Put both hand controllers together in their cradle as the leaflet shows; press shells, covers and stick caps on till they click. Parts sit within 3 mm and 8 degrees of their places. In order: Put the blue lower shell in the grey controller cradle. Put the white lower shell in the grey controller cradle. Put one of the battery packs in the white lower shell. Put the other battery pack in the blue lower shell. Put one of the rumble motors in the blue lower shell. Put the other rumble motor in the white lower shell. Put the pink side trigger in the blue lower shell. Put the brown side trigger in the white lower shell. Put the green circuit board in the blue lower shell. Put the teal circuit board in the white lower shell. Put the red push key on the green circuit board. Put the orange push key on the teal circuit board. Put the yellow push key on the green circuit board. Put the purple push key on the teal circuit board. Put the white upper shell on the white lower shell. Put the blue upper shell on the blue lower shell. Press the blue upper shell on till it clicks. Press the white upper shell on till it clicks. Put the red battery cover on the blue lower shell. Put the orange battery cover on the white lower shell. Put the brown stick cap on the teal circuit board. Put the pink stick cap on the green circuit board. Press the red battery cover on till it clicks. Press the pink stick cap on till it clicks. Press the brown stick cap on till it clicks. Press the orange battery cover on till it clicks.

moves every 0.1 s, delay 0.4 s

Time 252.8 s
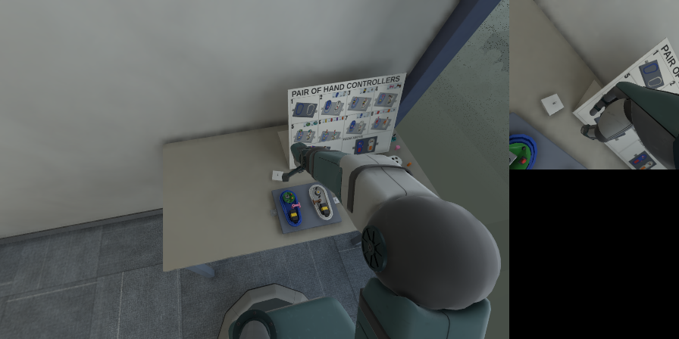C560 R537670353514599502482500598013t515527625i515567626m506544574e538555261 E577560

B542500500
B550500500
B557500500
B562500499
B565500499
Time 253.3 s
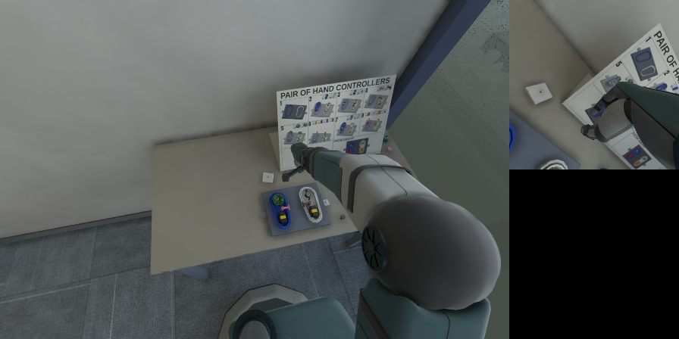C560 R538670353514599502482500598013t515527625i515567626m506544574e536555261 E577560

B568500500
B569500500
B568500500
B565500499
B562500499
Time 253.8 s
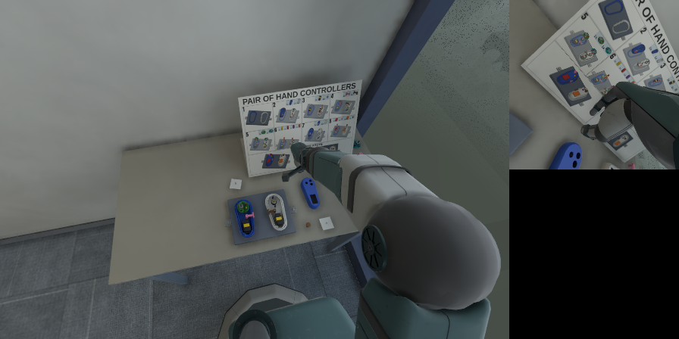C560 R537670353514599502482500598013t515527625i515567626m506544574e539555261 E577560

B557500500
B551500500
B543500500
B535500500
B525500500
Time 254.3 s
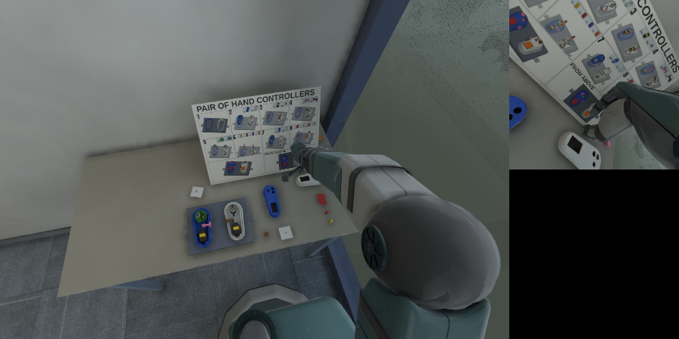C560 R537670353514599502482500598013t515527625i515567626m506544574e535555261 E577560

B515500500
hold
hold
hold
hold
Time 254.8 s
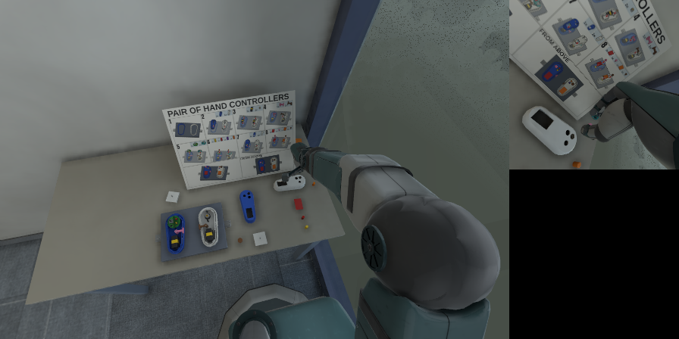C560 R537670353514599502482500598013t515527625i515567626m506544574e537555261 E577560

R501500501
R503497507
R507495516500500499500
R512493527
R515492535501501499500
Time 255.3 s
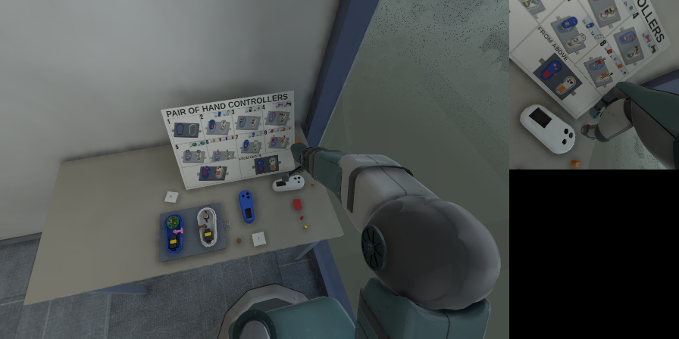C560 R537670353514599502482500598013t515527625i515567626m506544574e538555261 E577560

R518496541501501498500
R518503543501500498500
R514516533501499498500
R509527519501499498500
R504528509501499499500
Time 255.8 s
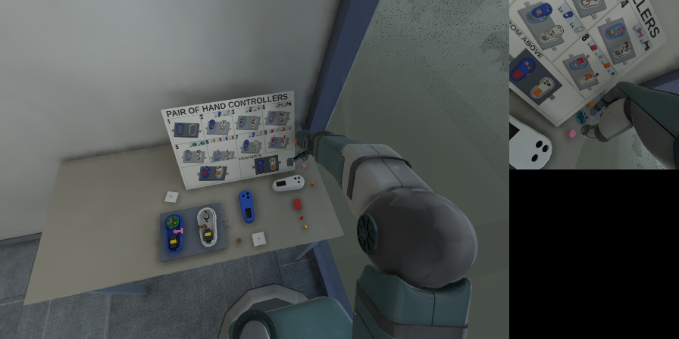C560 R543667366516599503483500599013t515527625i515567626m506544574e540559266 E577560

R501522503501499499500
R500512499
R500504499
hold
hold
